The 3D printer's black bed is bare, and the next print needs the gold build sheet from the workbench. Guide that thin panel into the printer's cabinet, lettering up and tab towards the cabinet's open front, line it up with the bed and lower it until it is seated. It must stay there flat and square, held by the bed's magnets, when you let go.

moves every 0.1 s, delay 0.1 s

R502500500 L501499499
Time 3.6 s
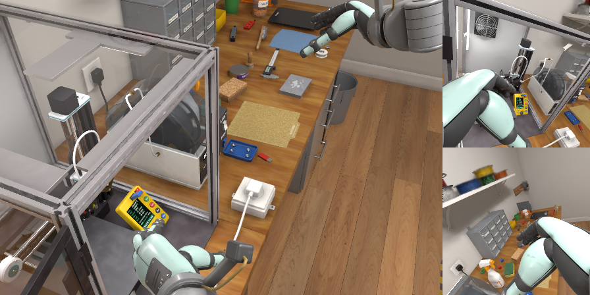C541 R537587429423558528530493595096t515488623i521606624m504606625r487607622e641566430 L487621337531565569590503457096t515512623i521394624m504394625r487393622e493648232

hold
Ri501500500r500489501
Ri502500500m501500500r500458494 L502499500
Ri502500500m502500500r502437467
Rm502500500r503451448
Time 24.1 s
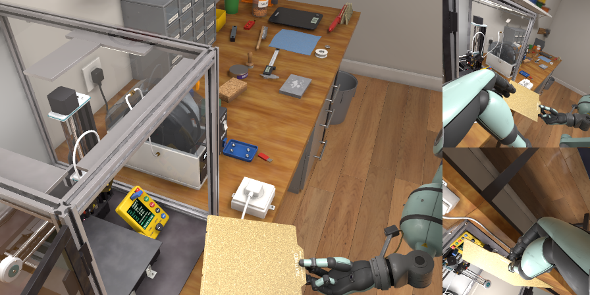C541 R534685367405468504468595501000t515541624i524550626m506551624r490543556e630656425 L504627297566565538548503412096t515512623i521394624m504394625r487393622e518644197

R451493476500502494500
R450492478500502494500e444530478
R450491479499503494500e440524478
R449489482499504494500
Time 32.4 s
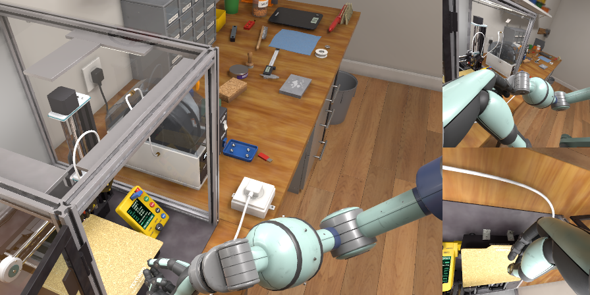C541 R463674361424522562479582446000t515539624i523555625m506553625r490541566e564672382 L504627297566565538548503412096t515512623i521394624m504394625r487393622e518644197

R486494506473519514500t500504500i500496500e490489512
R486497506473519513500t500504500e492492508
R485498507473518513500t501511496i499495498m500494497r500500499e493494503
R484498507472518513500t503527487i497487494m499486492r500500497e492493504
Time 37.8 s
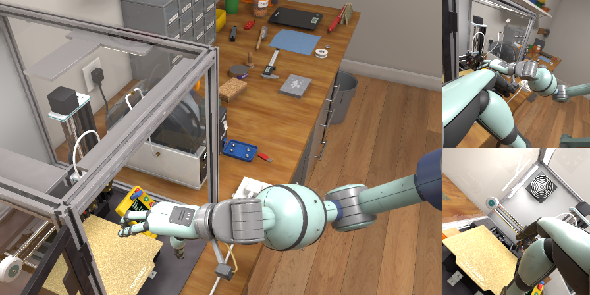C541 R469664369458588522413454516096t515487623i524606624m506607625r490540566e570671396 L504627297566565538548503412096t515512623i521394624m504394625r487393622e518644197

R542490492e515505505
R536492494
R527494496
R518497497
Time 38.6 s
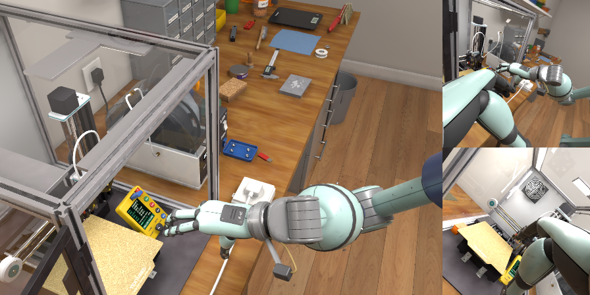C541 R486661366458588523412454515096t515487623i524606624m506607625r490540566e578674398 L504627297566565538548503412096t515512623i521394624m504394625r487393622e518644197

hold
hold
hold
hold
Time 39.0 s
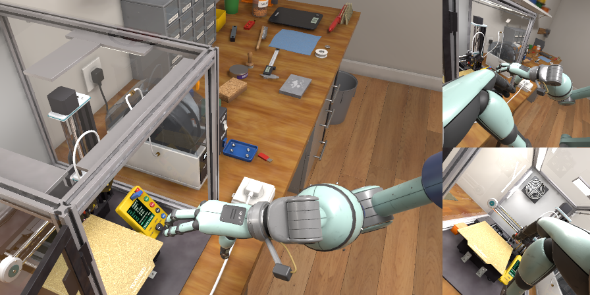C541 R486660366458588523412455516096t515487623i524606624m506607625r490540566e578674398 L504627297566565538548503412096t515512623i521394624m504394625r487393622e518644197

hold
hold
hold
hold
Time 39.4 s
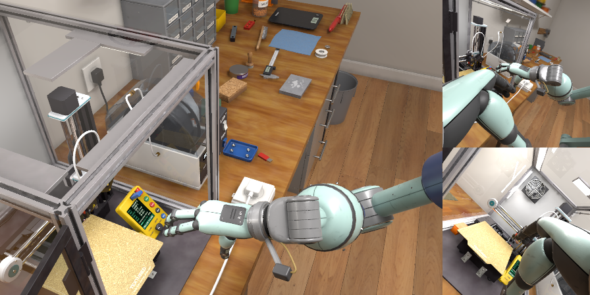C541 R486661366458588523412455516096t515487623i524606624m506607625r490540566e578674398 L504627297566565538548503412096t515512623i521394624m504394625r487393622e518644197

done
